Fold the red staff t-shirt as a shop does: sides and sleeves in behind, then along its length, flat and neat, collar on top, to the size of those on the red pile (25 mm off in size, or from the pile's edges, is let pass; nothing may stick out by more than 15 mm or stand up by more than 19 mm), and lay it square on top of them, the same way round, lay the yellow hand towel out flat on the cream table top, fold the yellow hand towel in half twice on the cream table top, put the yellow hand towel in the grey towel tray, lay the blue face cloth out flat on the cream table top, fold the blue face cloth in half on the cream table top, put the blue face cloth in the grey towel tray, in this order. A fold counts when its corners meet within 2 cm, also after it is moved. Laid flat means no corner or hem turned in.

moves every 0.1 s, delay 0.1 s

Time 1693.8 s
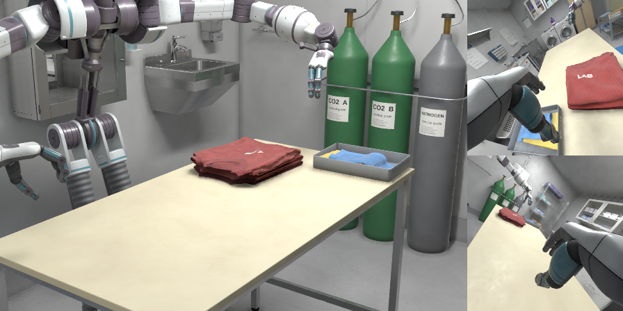C517 R381645661544587523576450541060t521518653i530598655m506598655e285581724 L580626873497598481521520596111t521508653i530376655m506376655e511556978

L491496504499499501500
hold
L499500500
hold
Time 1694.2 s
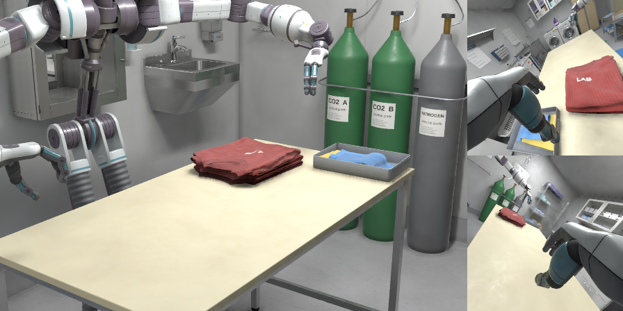C517 R381645661544587523576450541060t521518653i530598655m506598655e285581724 L576625874496598480519521596111t521508653i530376655m506376655e507557983

hold
hold
hold
hold
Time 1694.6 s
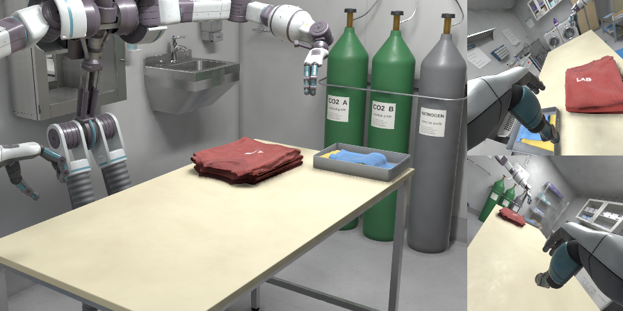C517 R381645661544587523576450541060t521518653i530598655m506598655e285581724 L576625874496598479519521596111t521508653i530376655m506376655e507557983

hold
hold
hold
hold
